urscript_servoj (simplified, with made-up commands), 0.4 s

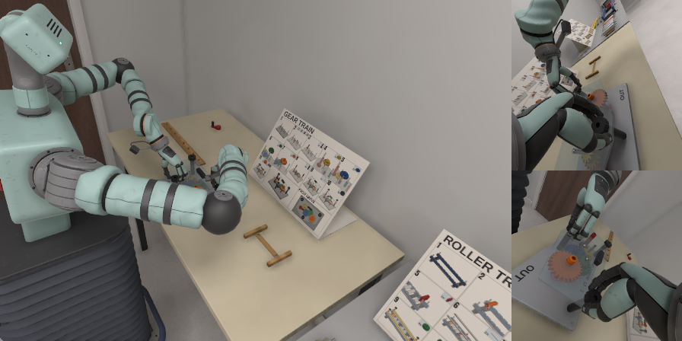R joints 73 60 -72 103 114 -54 -15, 479 -108 94, 0 0 -100, 19 98 0, 22, tips 12 22 104, 21 55 105, 6 58 105. L joints 88 50 -91 129 61 -59 76, 371 10 96, -1 1 -100, -58 82 1, 28, tips 14 -21 104, 20 -61 105, 6 -62 105. Torso joints 237. Base. Camera 48 -869 807, 50 64 -59, 82 -57 7
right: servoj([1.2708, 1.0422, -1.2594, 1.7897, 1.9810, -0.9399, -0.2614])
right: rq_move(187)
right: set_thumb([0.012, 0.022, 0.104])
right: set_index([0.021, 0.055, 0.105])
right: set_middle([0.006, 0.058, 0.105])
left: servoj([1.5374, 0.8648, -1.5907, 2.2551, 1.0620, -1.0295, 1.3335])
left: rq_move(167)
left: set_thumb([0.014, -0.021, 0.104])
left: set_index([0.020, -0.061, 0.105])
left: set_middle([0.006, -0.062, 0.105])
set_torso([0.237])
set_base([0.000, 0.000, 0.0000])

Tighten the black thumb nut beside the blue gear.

right: servoj([1.2725, 1.0413, -1.2603, 1.7866, 1.9772, -0.9384, -0.2557])
right: rq_move(234)
right: set_thumb([0.016, 0.041, 0.098])
right: set_index([0.020, 0.050, 0.104])
right: set_middle([0.005, 0.043, 0.099])
left: servoj([1.5166, 0.7210, -1.5603, 2.3046, 1.1203, -1.6209, 2.1255])
left: rq_move(181)
left: set_thumb([0.013, -0.027, 0.103])
left: set_index([0.020, -0.058, 0.105])
left: set_middle([0.005, -0.060, 0.104])
set_base([0.000, 0.000, 0.0005])
